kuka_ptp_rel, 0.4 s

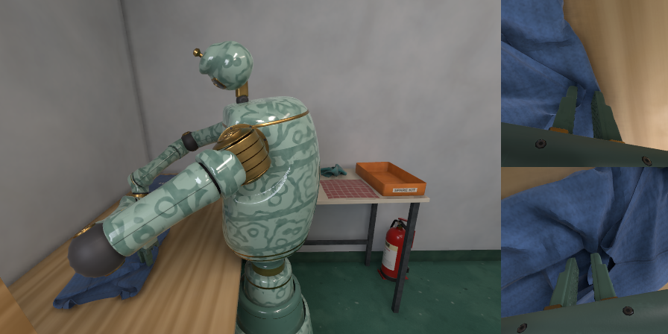R joints 80 30 -100 87 102 -62 80, 500 -80 843, 5 34 -94, 11 93 34, 18. L joints 71 30 -94 104 -141 84 -66, 411 69 829, 3 -15 -99, -87 48 -11, 20. Torso joints 343. Base. Camera 34 728 1357, 2 -95 -31, -100 -1 -4

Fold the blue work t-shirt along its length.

R: PTP_REL {A1 3.78, A2 4.31, A3 -0.38, A4 5.34, A5 2.38, A6 -2.64, A7 0.03}
R: GRIP(21.5)
L: PTP_REL {A1 4.09, A2 -0.22, A3 -0.94, A4 3.93, A5 -0.08, A6 7.30, A7 3.81}
L: GRIP(25.6)
SET_torso({t1 0.9})
